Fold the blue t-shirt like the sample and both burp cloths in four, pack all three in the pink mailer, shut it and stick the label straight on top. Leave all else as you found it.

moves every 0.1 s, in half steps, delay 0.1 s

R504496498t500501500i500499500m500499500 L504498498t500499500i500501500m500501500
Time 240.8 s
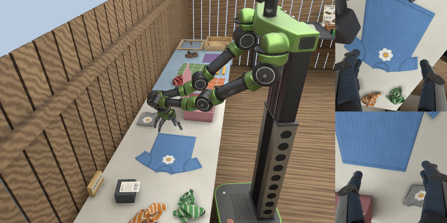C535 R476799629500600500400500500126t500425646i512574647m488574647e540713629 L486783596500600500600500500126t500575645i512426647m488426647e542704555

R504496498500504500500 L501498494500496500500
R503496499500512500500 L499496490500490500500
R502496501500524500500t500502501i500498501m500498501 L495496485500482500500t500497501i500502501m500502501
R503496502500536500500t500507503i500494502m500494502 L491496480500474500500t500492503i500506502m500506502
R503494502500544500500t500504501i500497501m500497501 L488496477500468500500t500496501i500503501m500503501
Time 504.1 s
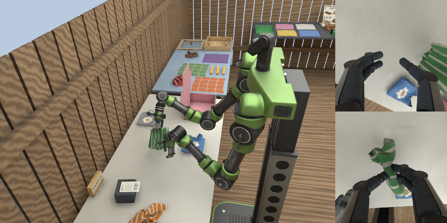C535 R467785598491600502525500597000t500493642i512507644m488509645e551769594 L480795551479598505458486590036t500527645i512474646m488474646e560783485

hold
hold
hold
hold
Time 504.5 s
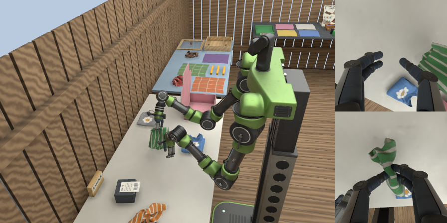C535 R467785598491600502525500597000t500493642i512507644m488509645e551769594 L480795551479598505458486590036t500527645i512474646m488474646e560783485

hold
hold
hold
hold
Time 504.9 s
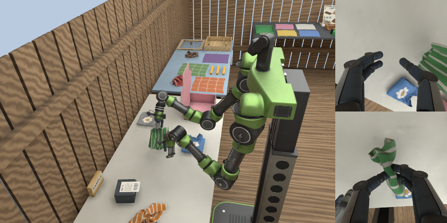C535 R467785598491600502525500597000t500493642i512507644m488509645e551769594 L480795551479598505458486590036t500527645i512474646m488474646e560783485

hold
hold
hold
hold
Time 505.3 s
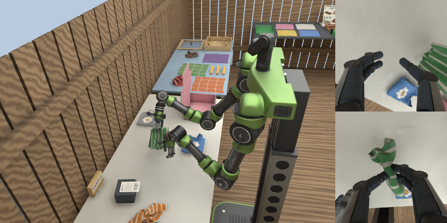C535 R467785598491600502525500597000t500493642i512507644m488509645e551769594 L480795551479598505458486590036t500527645i512474646m488474646e560783485

hold
hold
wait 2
R499500490 L503496488
R497500482 L503494476502498501500
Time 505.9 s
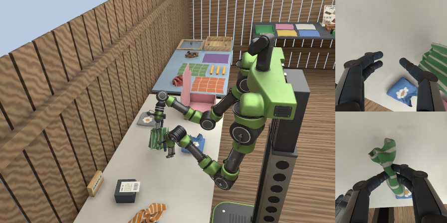C535 R467785598491600502525500597000t500493642i512507644m488509645e551769594 L480795551479598505458486590036t500527645i512474646m488474646e560783485

R494500468 L503492460502494504500
R493500458501500503500 L504492447504492505500
R490502452 L505490438503492507500
R491502450 L504488435505492508500
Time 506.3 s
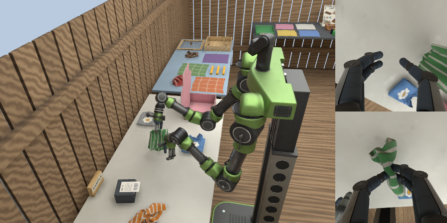C535 R465785592491600502525500597000t500493642i512507644m488509645e550769591 L481794543477597506455484588036t500527645i512474646m488474646e564784481

R489502449501500503500 L506488436503492507500
R489502449501500503500 L506490436504492505500
R488502451 L506490436504492505500
R488502451501500503500 L506488436503492507500
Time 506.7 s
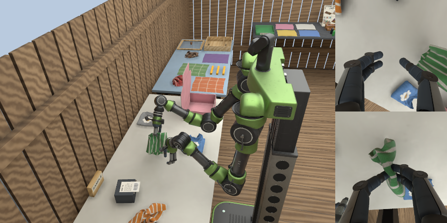C535 R463786584490599503525500597000t500493642i512507644m488509645e550769588 L481792532473596508452480586036t500527645i512474646m488474646e570785476

R488502451500500504500 L505488438503492507500
R488502451 L505488438503492507500
R491502450501500503500 L505490438503492507500
R490500452501500503500 L505488438504492505500
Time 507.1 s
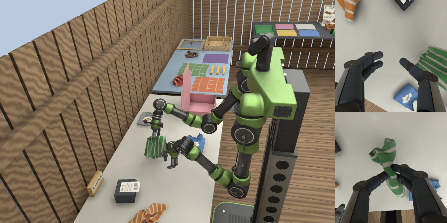C535 R461787576488599503525500597000t500493642i512507644m488509645e550769584 L482790522470595508449476583036t500527645i512474646m488474646e576785472

R493500458 L504490447504492505500
R494500468501500503500 L504492458502494504500
R498506487499500502500 L504496474
R504510505496500502500
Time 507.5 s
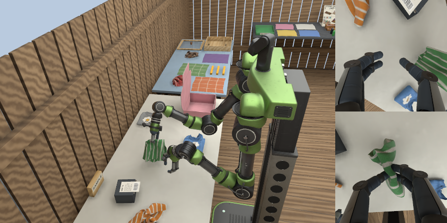C535 R460787570487599503525500597000t500493642i512507644m488509645e549769582 L482789515467594509447474581036t500527645i512474646m488474646e580785471

R509518524495500501500
R511522535493500500500
R513526541490498501500 L502498501
R513526543488498500500
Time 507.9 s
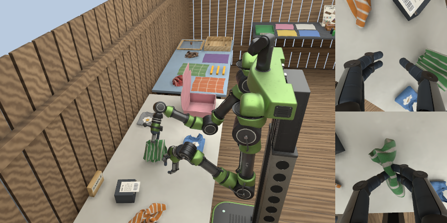C535 R461791574487599500525504597000t500493642i512507644m488509645e552770585 L482789514467594509447474580036t500527645i512474646m488474646e581785471

R514526546487498502500
R514522546486500501500
R514522546486500501500
R514522546486500501500
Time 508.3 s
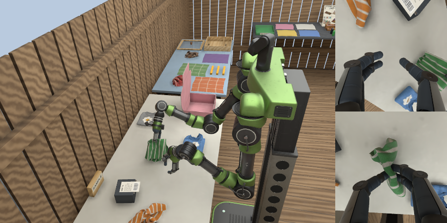C535 R463795582486599492524512596000t500493642i512507644m488509645e554772589 L482789514467594509447474580036t500527645i512474646m488474646e581785471

R513526543485498502500
R515530542485498502500
R514532539484500504500
R512534538484500504500
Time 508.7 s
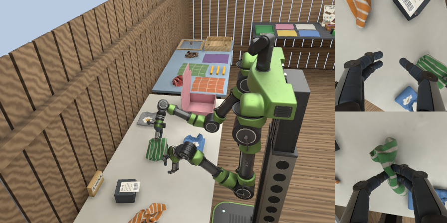C535 R465800589485597483523521595000t500493642i512507644m488509645e557773593 L482789514467594509447474581036t500527645i512474646m488474646e581785471

R512534538484500504500
R510536537485498502500
R511538535485498502500
R511538535484500504500
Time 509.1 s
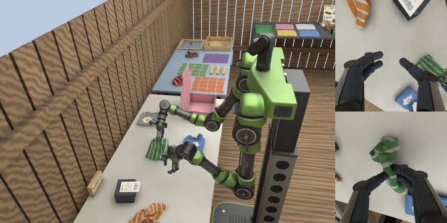C535 R466806595484595473522530593000t500493642i512507644m488509645e559773596 L482789514467594509447474581036t500527645i512474646m488474646e581785471

R513538536485500505500
R513538536485500505500
R513538536485498505500
R511536535484498504500
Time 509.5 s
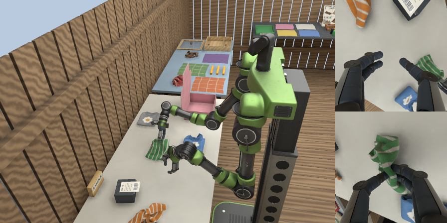C535 R468812601482592465521539590000t500493642i512507644m488509645e560773600 L482789514467594509447474581036t500527645i512474646m488474646e581785471

R510536537484500504500
R510536537484500504500
R512536538485500505500
R513536536485500505500
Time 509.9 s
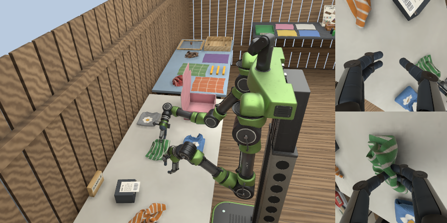C535 R469819607480588456520548586000t500493642i512507644m488509645e559771604 L482789514467594509447474581036t500527645i512474646m488474646e581785471

R513534536484500504500
R512534538484498504500
R511532540484498504500
R511530540485500505500
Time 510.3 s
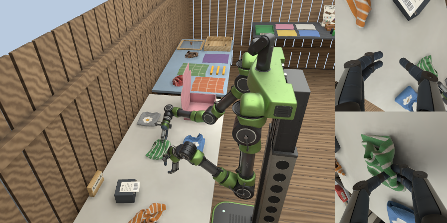C535 R471825613478582448518556581000t500493642i512507644m488509645e556767610 L482789514467594509447474581036t500527645i512474646m488474646e581785471

R511524535488500504500
R511516528492500502500
R508508517
hold
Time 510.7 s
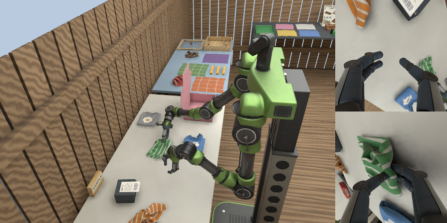C535 R472828618477579443517561577000t500493642i512507644m488509645e553762616 L482789514467594509447474581036t500527645i512474646m488474646e581785471

hold
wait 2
R501498498499500502500
hold
Rt500511495i500491496m500489495
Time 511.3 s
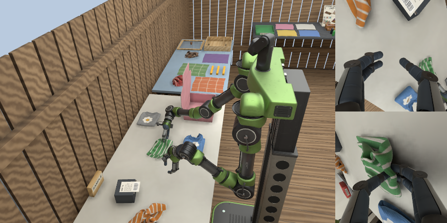C535 R472828618477579443517561577000t500493642i512507644m488509645e553762617 L482789514467594509447474581036t500527645i512474646m488474646e581785471

R501496498t500500501i500501500m500499499
R502494497t500493503i500507502m500505501
Rt500489503i500510502m500509501
R502494497t500488503i500510502m500509502
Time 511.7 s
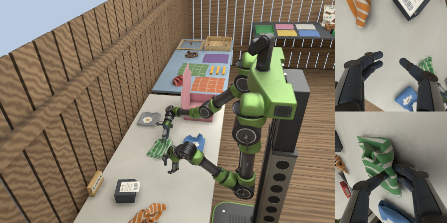C535 R472828618477578442517562577004t500489644i512510645m488511645e552762617 L482789514467594509447474581036t500527645i512474646m488474646e581785471

Rt500493502i500506501m500506501
Rt500497500i500504500m500504500
R501496498t500497500i500504500m500504500
R502494497
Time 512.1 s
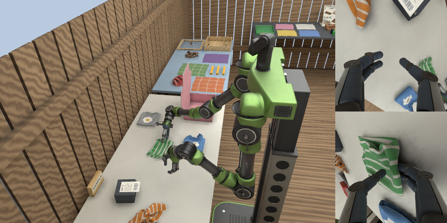C535 R472828618477578442517562577022t500480645i512519647m488519647e553762616 L482789514467594509447474581036t500527645i512474646m488474646e581785471

Rt500496500i500504500m500504500
R502494497i500503500
hold
Rt500499500
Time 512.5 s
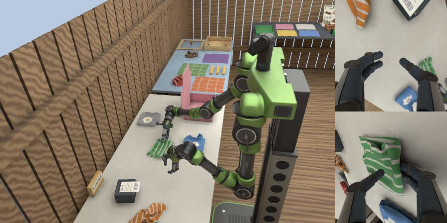C535 R472827618477578442517562577030t500476646i512523647m488523647e553763616 L482789514467594509447474581036t500527645i512474646m488474646e581785471

Rt500497500i500503500m500503500
R501496498
Rt500496500i500504500m500504500
R501494498m500503500
hold
R502494497
